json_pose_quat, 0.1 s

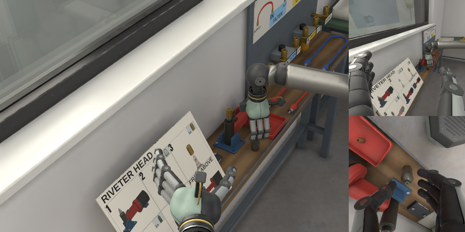R 507 -261 83, 1 0 -100, -56 83 0, 41, tips 0 -30 145, 23 28 146, 0 29 147, -23 29 146. L 465 334 484, 41 -91 -7, -90 -39 -21, 126, tips 0 76 145, 23 -74 147, 0 -74 147, -23 -74 147. Base. Camera 190 906 1127, 37 -69 -62, -91 -42 -8
{"right": {"position": [0.507, -0.261, 0.083], "rotation": [0.003, -0.292, 0.956, 0.002], "gripper": 0.041, "thumb": [0.000, -0.030, 0.145], "index": [0.023, 0.028, 0.146], "middle": [0.000, 0.029, 0.147], "ring": [-0.023, 0.029, 0.146]}, "left": {"position": [0.465, 0.334, 0.484], "rotation": [0.307, 0.568, -0.460, 0.609], "gripper": 0.126, "thumb": [0.000, 0.076, 0.145], "index": [0.023, -0.074, 0.147], "middle": [0.000, -0.074, 0.147], "ring": [-0.023, -0.074, 0.147]}, "base": [0.000, 0.000, 0.000]}

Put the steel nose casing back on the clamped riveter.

{"right": {"position": [0.507, -0.262, 0.058], "gripper": 0.038, "thumb": [0.000, -0.029, 0.145], "index": [0.023, 0.028, 0.147], "middle": [0.000, 0.028, 0.147], "ring": [-0.023, 0.028, 0.146]}, "left": {"rotation": [0.306, 0.568, -0.460, 0.609]}}
